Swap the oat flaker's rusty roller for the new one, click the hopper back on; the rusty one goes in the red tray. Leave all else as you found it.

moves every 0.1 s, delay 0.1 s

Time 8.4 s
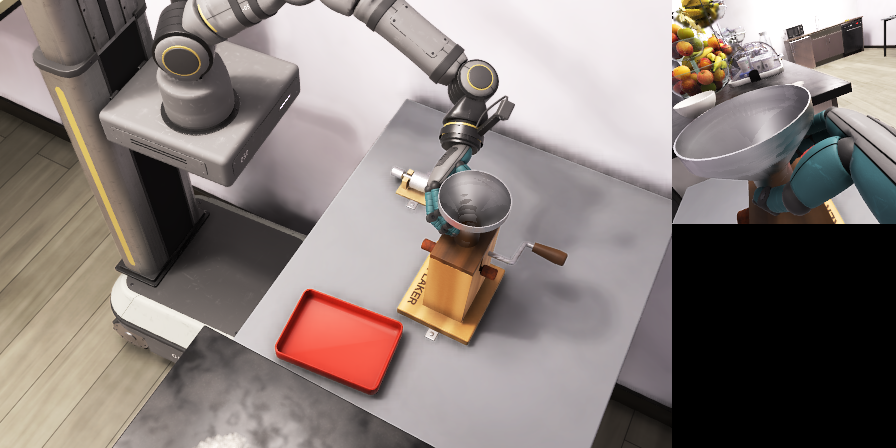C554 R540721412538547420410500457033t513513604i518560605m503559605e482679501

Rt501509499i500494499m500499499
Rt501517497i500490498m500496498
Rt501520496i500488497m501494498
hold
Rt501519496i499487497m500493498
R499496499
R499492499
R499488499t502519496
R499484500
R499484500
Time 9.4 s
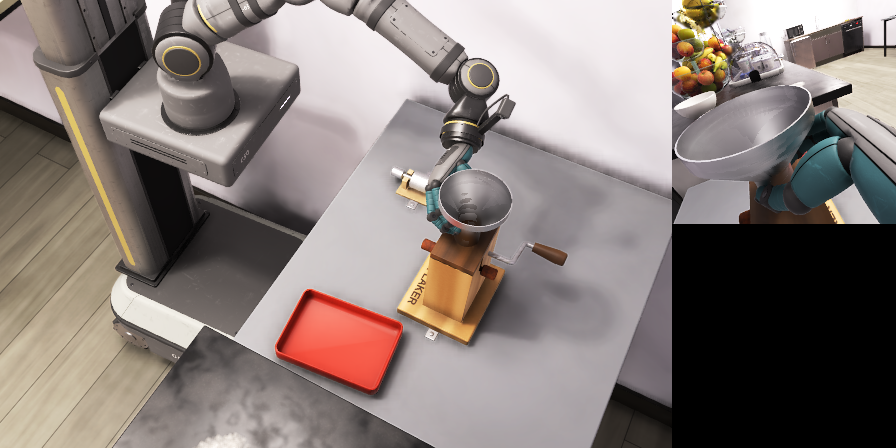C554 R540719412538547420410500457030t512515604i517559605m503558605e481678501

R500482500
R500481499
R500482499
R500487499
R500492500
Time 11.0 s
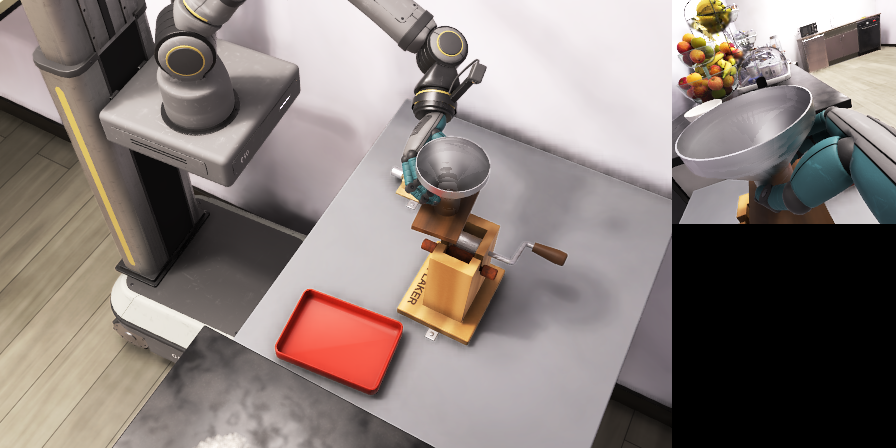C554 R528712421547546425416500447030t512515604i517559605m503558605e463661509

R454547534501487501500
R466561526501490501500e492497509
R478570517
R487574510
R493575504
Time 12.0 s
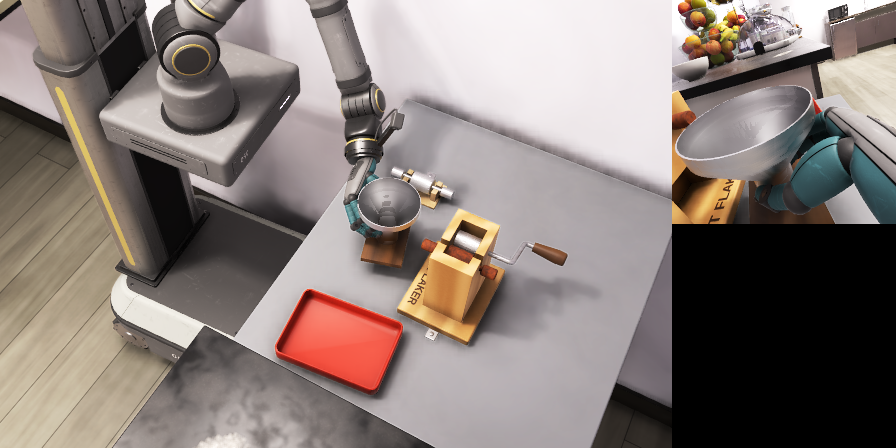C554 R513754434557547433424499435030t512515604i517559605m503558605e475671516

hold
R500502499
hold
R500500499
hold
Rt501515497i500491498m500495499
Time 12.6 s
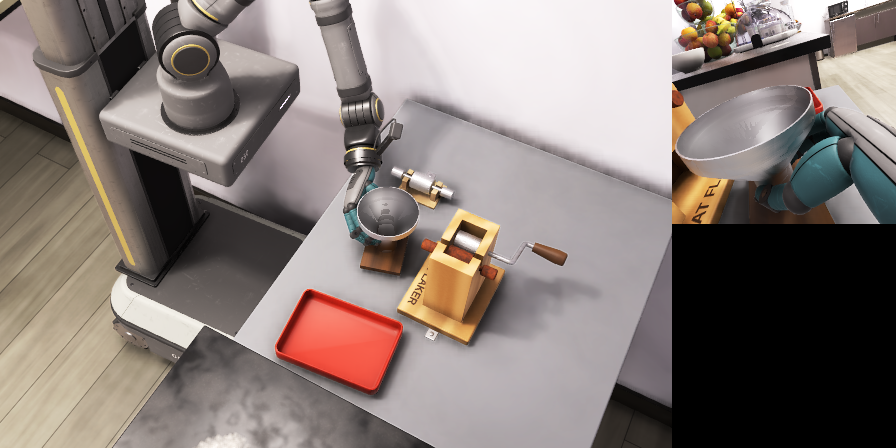C554 R513757434558548434424500434030t512515604i517559605m503558605e476673516

Rt500505499i500497499m500498499
Rt500499500i500501500m500501500
Rt500499500i500501500m500501500
Rt500498500i500502500m500502500
Rt500498500i500502500m500503500
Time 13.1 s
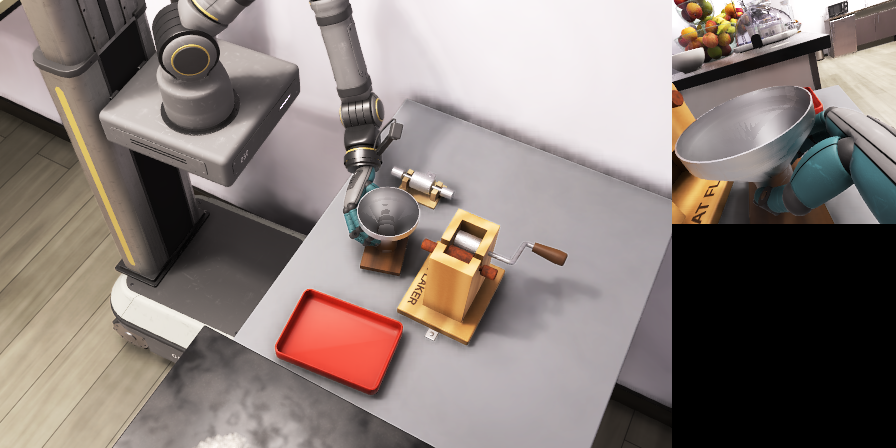C554 R513757434558548434424500434035t512513604i517561605m503560605e476673516

Rt501495500i500507500m500507500
Rt501490500i500512500m500513500
Rt501487500i500516500m500516500
Rt500491500
hold
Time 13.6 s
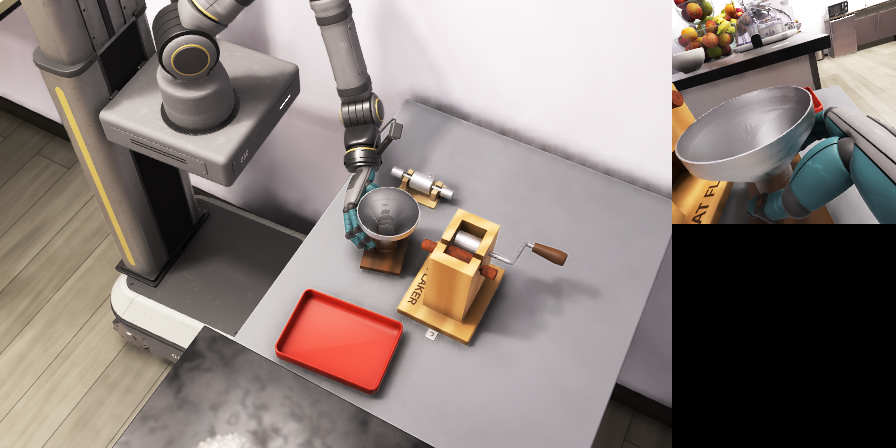C554 R513757434558548434424500434062t513501604i517576606m503576605e476673516

hold
R499500500
R496500504
R491499510
R484496520502500502500
R478492527504500504500
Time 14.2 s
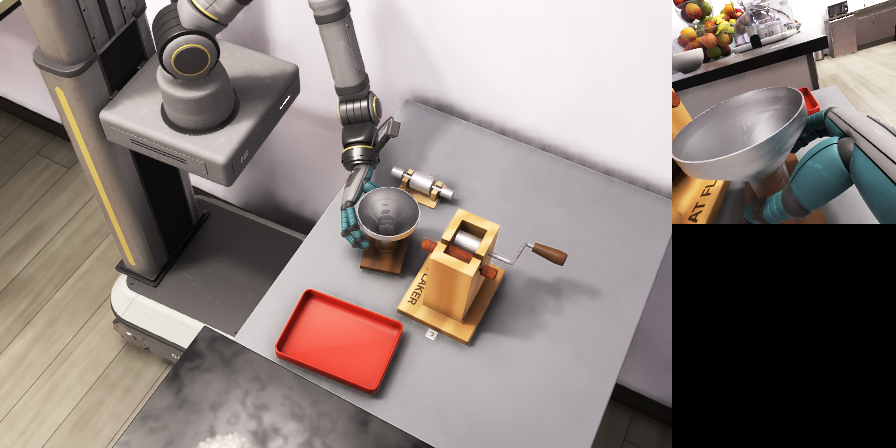C554 R510757437557549434424500434066t512500604i517578605m503578605e475671517

R480490526506500505500
R484490520506500505500
R491493512505500504500
hold
R498498502
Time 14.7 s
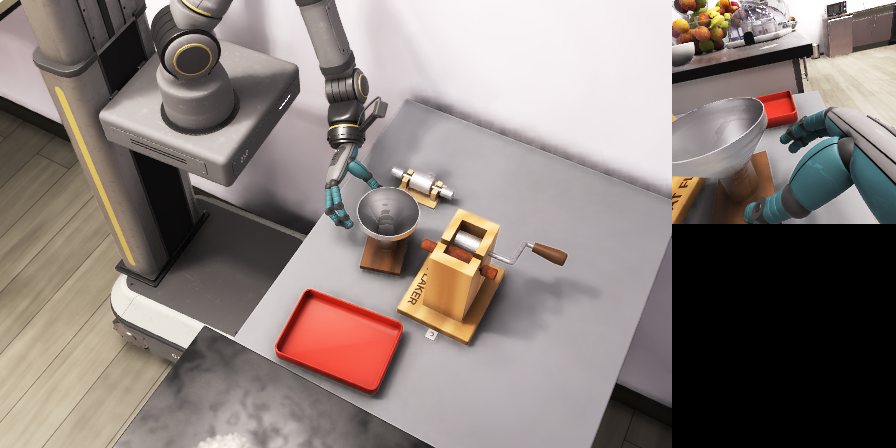C554 R504754444555556437425500434066t512500604i517578605m503578605e466664516

hold
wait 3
Rt500499500i499502500m501496499
Rt500496500i498505500m501478492
Rt500492499i496508499m501466478
Rt500491499i496508498m501465466
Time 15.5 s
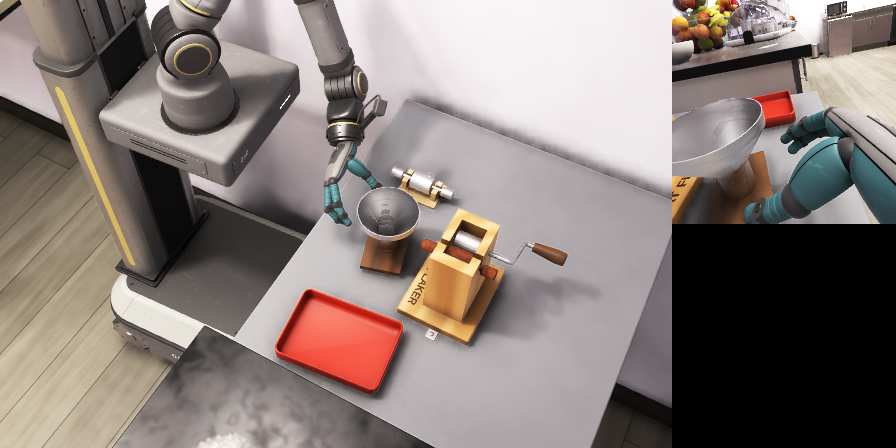C554 R504754444554556437424500434064t512497604i516582605m504565601e465663516

Rm501479466
Ri499503499m501491478
hold
Rm500499496
Rm500500498
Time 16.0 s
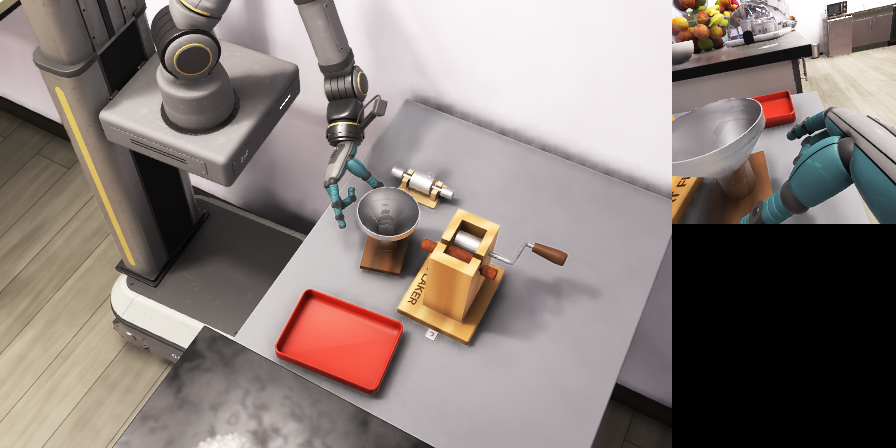C554 R504754444554556437424500434061t512490603i513589604m505536563e465663516

hold
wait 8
R499495500502500502500t501502501i500493502
R498489502504500504500t501507501i500487502
R495479505508500507500t500511501i500483501
R493470507512500510500t500512501i500487500
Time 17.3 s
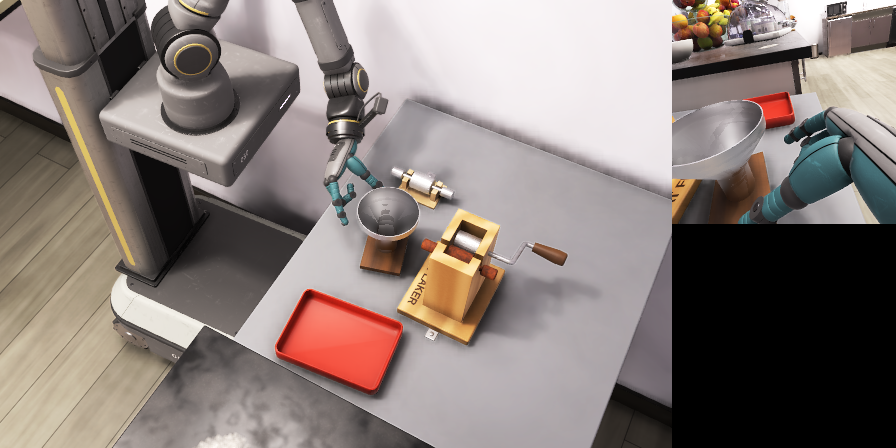C554 R504752445552560439424500435050t513494604i513577606m505537562e461661514

R491462508515499513500i500489500
R492458507517499516500t500507499i500488500
R495457503517498517500t500504498i500489500
R501459496518496518500t500507499i500495500
R510463485517493518500t500510500i500496500
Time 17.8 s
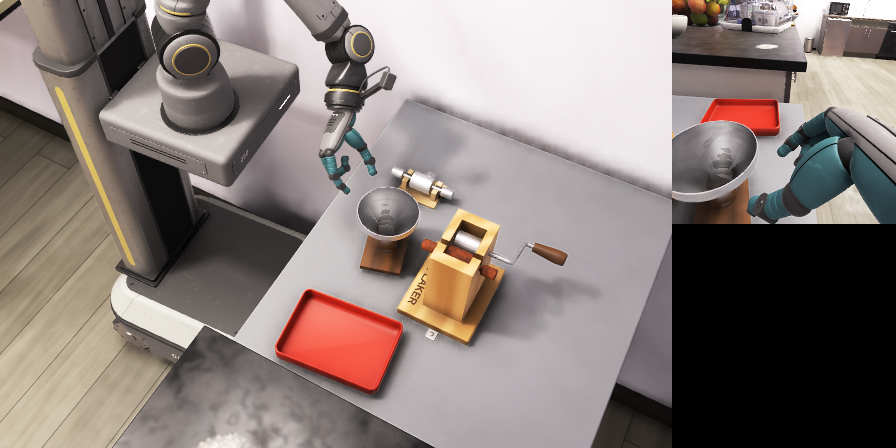C554 R501737448540580455425499433030t513507604i513561605m505537562e442653507

R519469473516490517500t500511500
R529476461514487516500t500502500i500496500
R538482450513485515500t500511498i501486497m500500499
R543486443512483515500t500503500i499500500m501500500
R546489440511483514500t500504500
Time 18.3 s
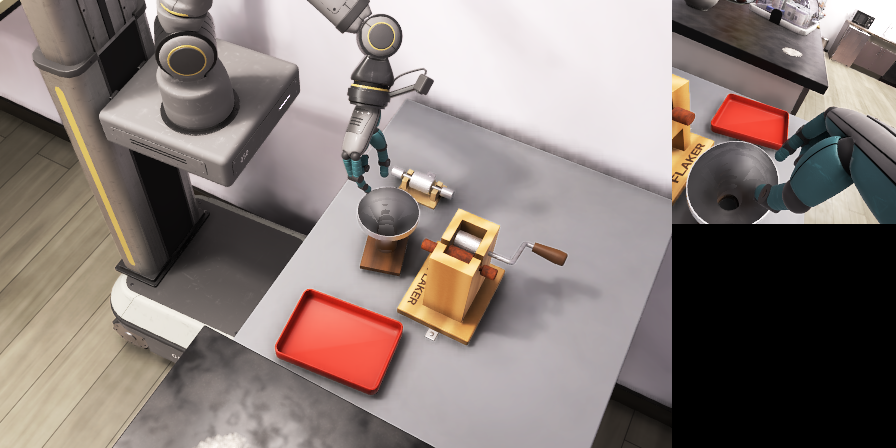C554 R513728432524595480438499421014t513519604i513554605m505537562e452656505

R547495440510484513500i499507501m500500501
R546504443509486512500e552541456
R539518454507490510500e541540453
R530529466505494507500e528536457
R518531480e516525469
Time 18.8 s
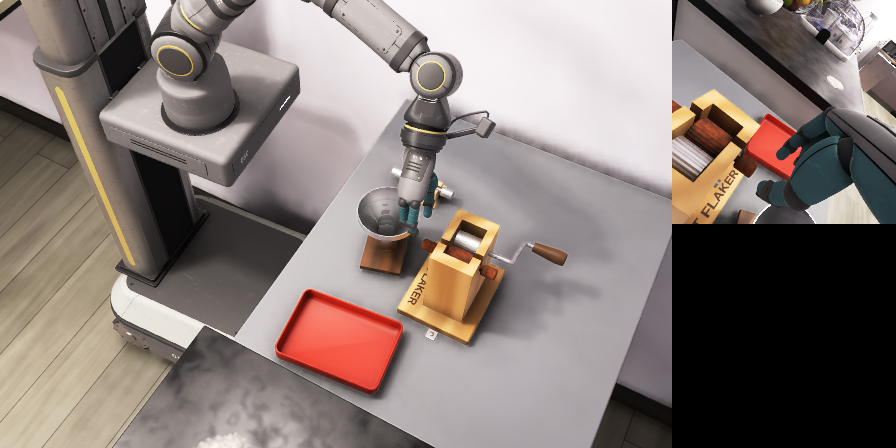C554 R527730415513599492451500413016t513519604i513559605m505537563e471670490

R509528490e507515479
R503523496e502508487
R501518498e500504492
R500513499
hold
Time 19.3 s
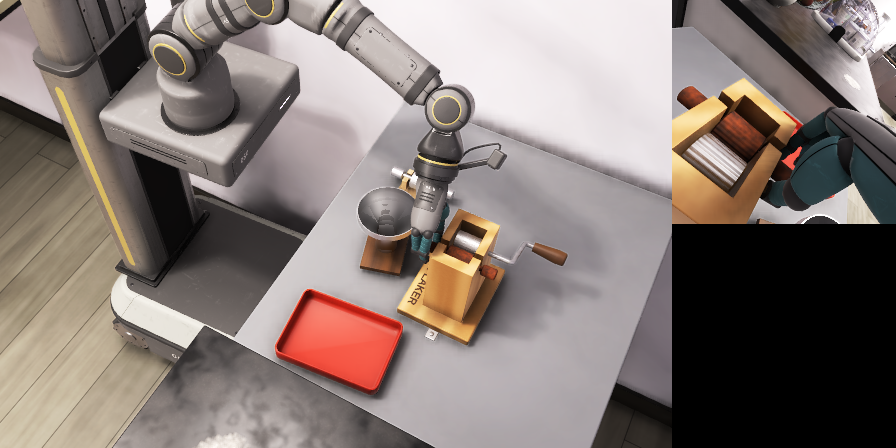C554 R530739413512599493451500413016t513519604i513559605m505537563e473674485

hold
hold
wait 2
Rt500505500i500495500
hold
Rt500505500i500495500
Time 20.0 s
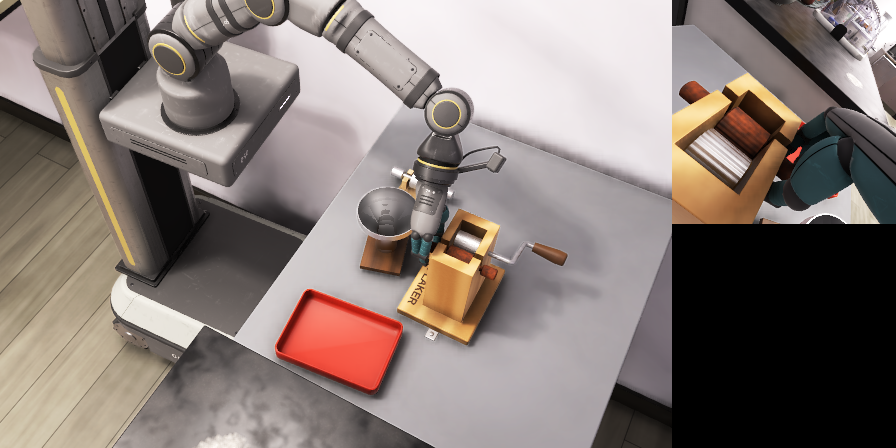C554 R530740413512599493451500413013t513521604i513557605m505537563e473674484

Rt500504500i501495500
Rt500504500i501495500
Ri501495500
Rt499504500i500495500
Rt500504500i500495500
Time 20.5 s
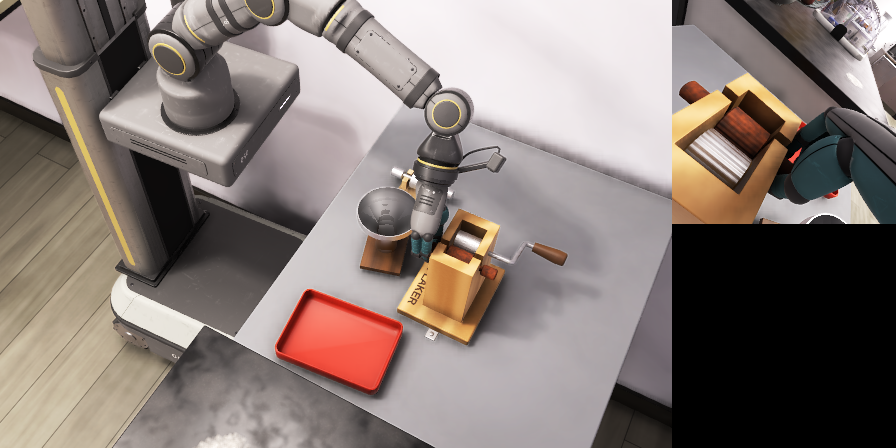C554 R530740413512599493451500413004t513527604i514550605m505537563e473674484

Rt500504500i500495500
Ri501495500
Rt500506498i501493497
Rt502518493i504482491m500500498
Rt504529486i506473484m500500497
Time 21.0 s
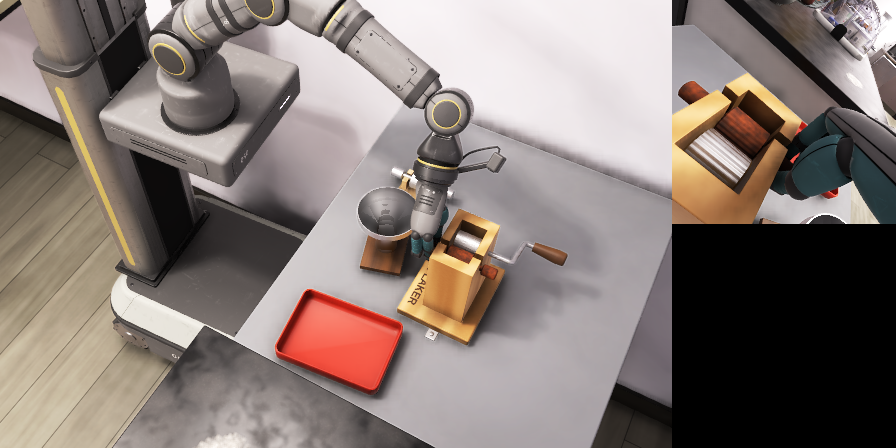C554 R530740413512599493451500413000t513529605i514545606m505537563e473674484

Rt504530484i506474484
Ri505477486m500500498
Rm500500498
Rt503526486m500500498
Rm500500498
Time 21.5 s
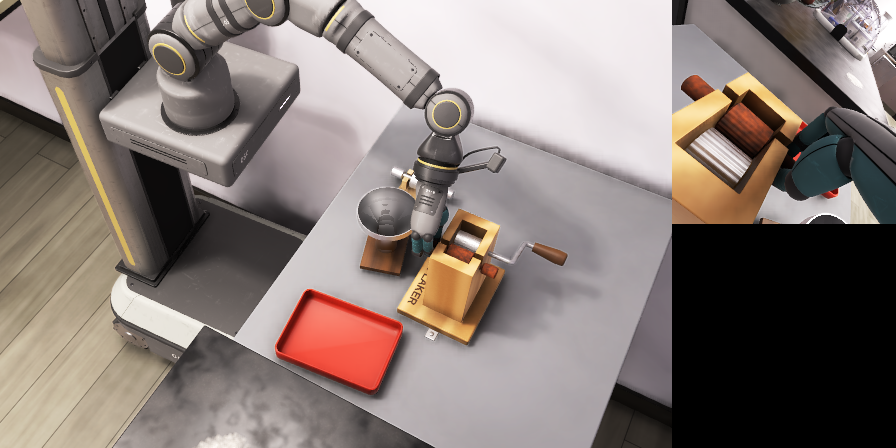C554 R530740413512599493451500413000t513533603i515541603m505538557e473674484

Rm500500498
Rt504526486m500500498
Rm500500498
Rt504526486m500500498
hold
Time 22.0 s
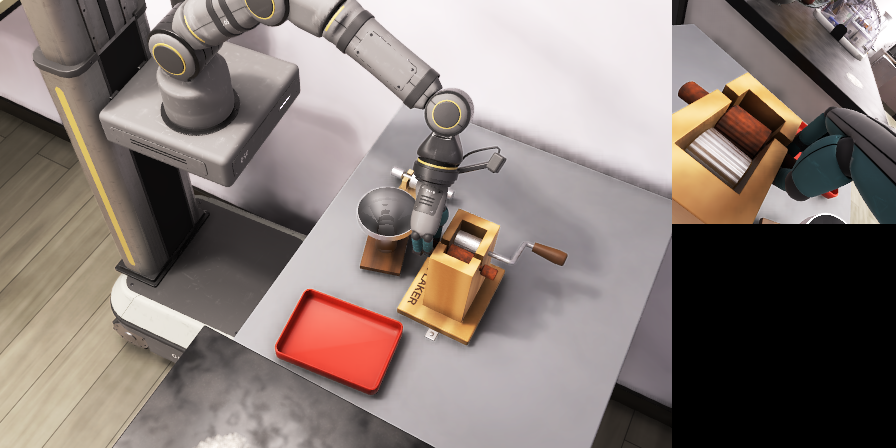C554 R530740413512599493451500413000t513533603i515541603m505538554e473674484

Rm500498505
Rm500500507
Rm500501508
Rm500501509
Rm500501508
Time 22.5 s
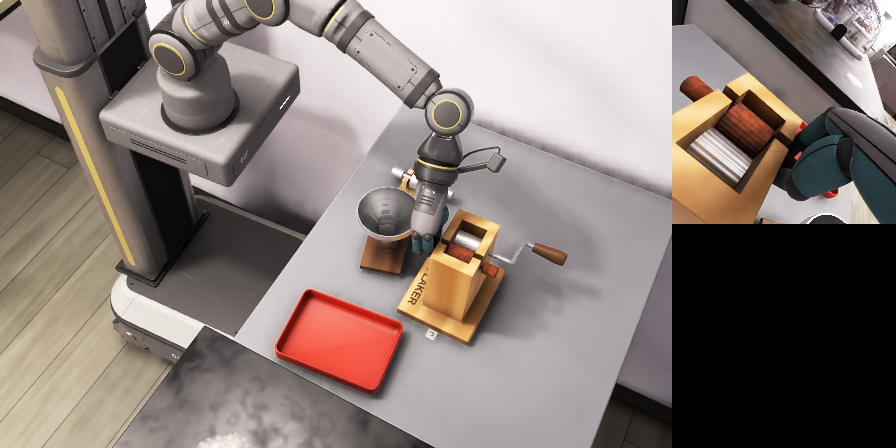C554 R530740413512599493451500413000t513534603i515541603m505538557e473674484

Rm500500507
hold
hold
Rm499497501
Rm499495501
Rm499495500
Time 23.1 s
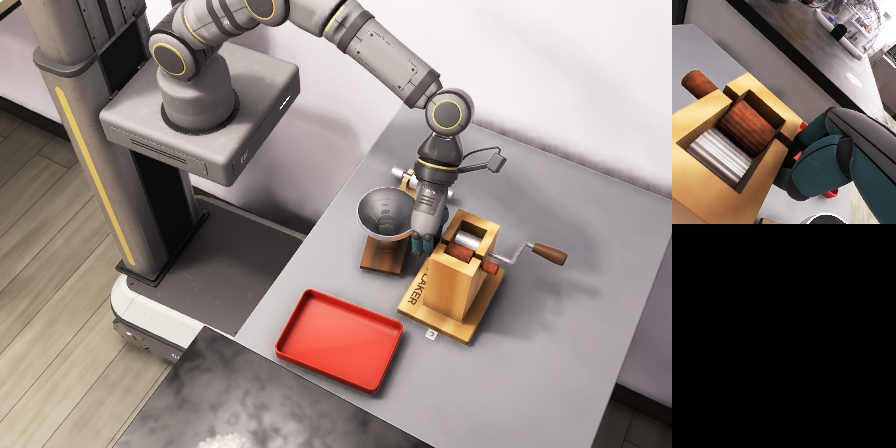C554 R530740413512599493451500413000t513533603i515540603m505535557e473674484

Rm499495501
R500499500m500496502
Rm500498505
hold
R500498500
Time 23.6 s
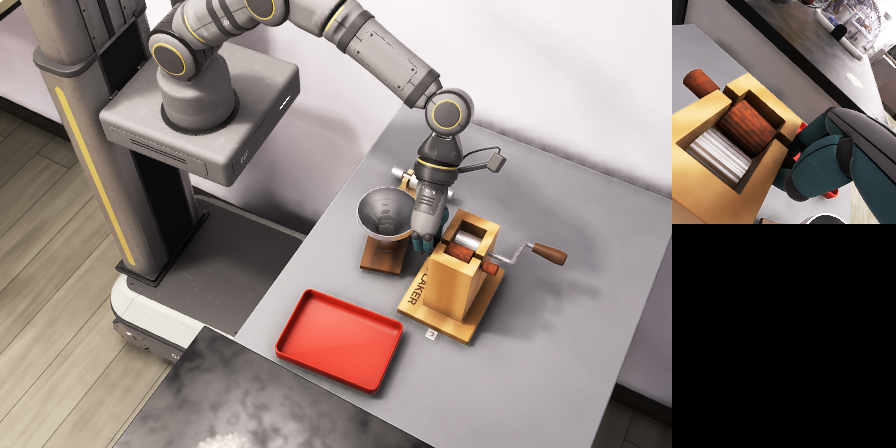C554 R530740413512599493451500413000t513533603i515540603m505532557e473674484

R499496500
R499492500
R499486500
R499481500
R499478500
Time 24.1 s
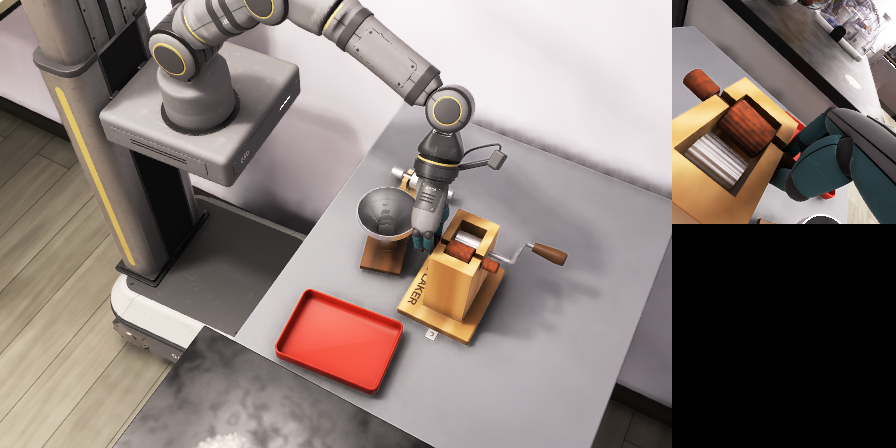C554 R530737413512599493451500413000t513533603i515540603m505532557e472673485

R499477500
R500476500
R500476500
R500478500
R499483499
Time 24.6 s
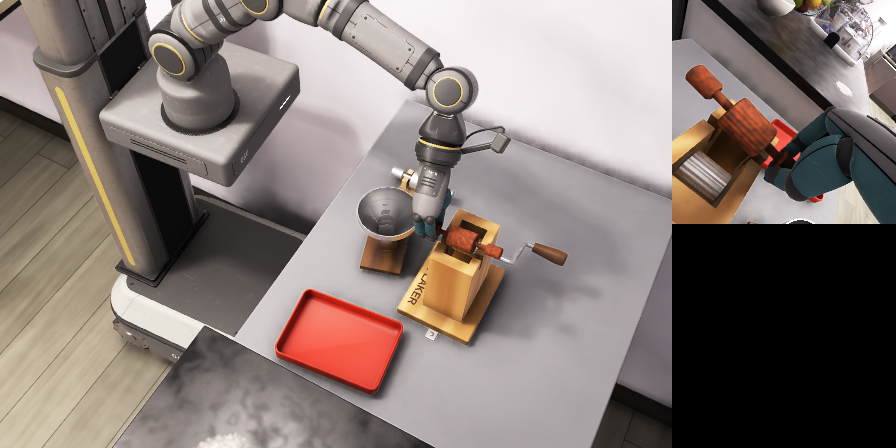C554 R530729413512599493451500413000t514533603i515540603m505532558e470672485

hold
hold
R500498500
hold
hold
hold
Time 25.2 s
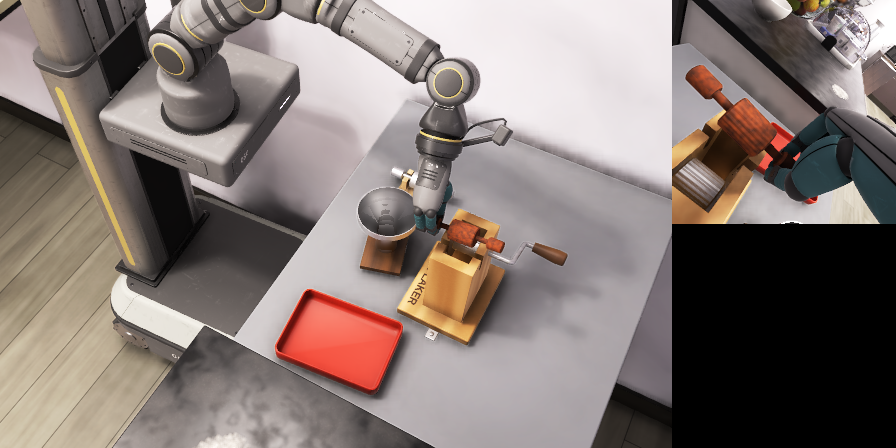C554 R530726413512599493451500413000t514533603i515540603m505532558e470671485

R493499497500501499500
R485498493501501499500
R469497487502501498500
R456496481503501498500
R444496477504501498500
R436498473505501498500
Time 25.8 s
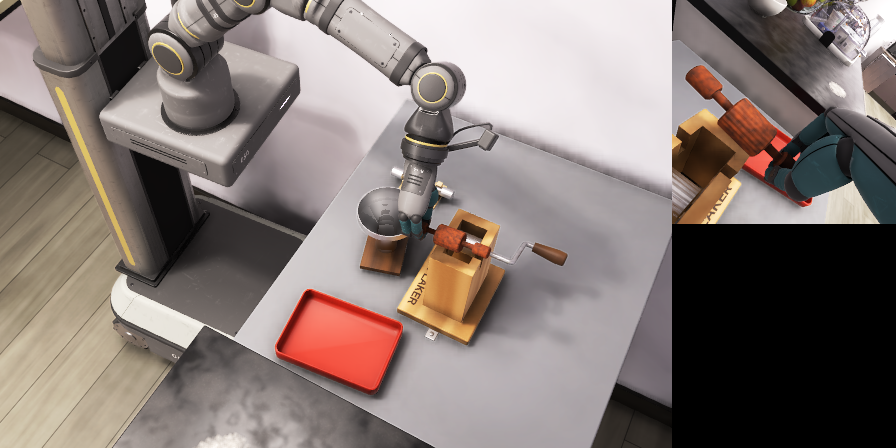C554 R521726409513599495450502413000t514533603i515540603m505532558e463666484

R433504472506502499500
R434512472506502500500
R439526474507502502500
R447538477508501504500
R458552481509501507500e497512474
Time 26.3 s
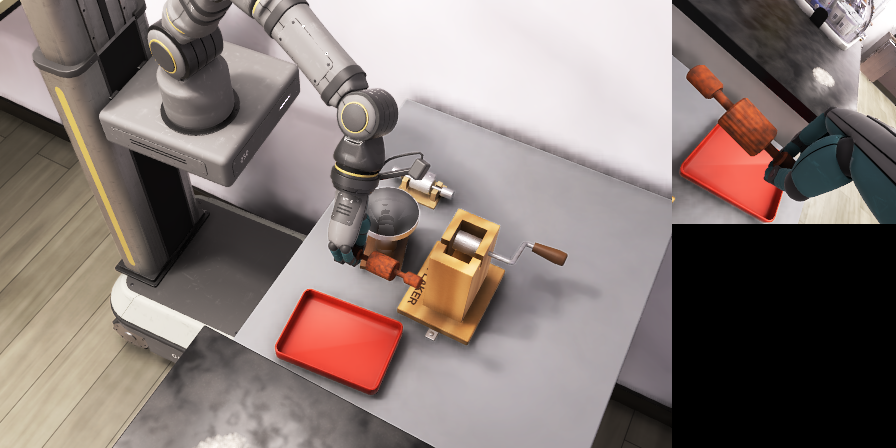C554 R494731398513599504448510415000t514533603i515540603m505532558e454663481

R470561486509501509500e505519470
R482567491508501510500
R491567495507500511500
R497559498506500509500e514529473
R499547499504500507500
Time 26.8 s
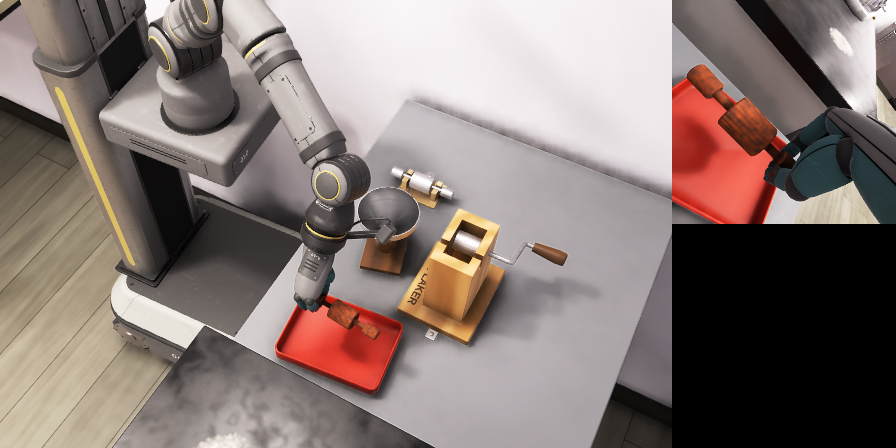C554 R486753395501599514446513417000t514533603i515540603m505532558e458672470

R500533499
R500522500
R500513500
R500506500500500500500
hold
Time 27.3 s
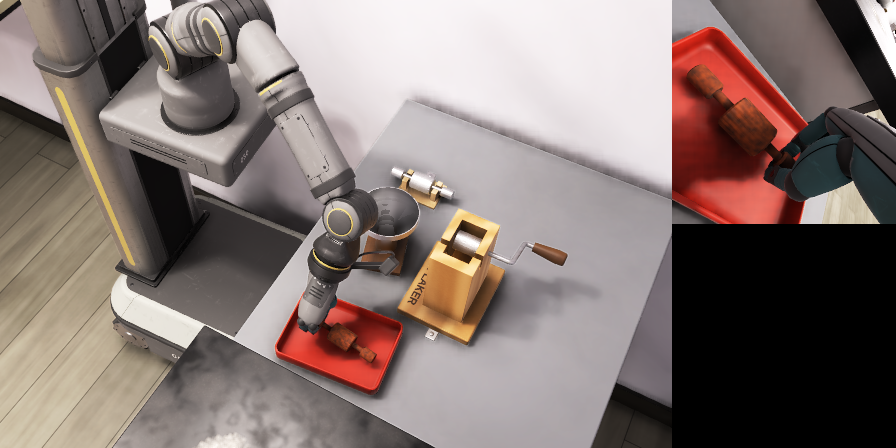C554 R486765395497599517446512417000t514533603i515540603m505532558e460677466

hold
hold
Rt502521491i503483491m501502501
R500498500t500507497i501495497m500501501
Rt500498500i500501500m500500501
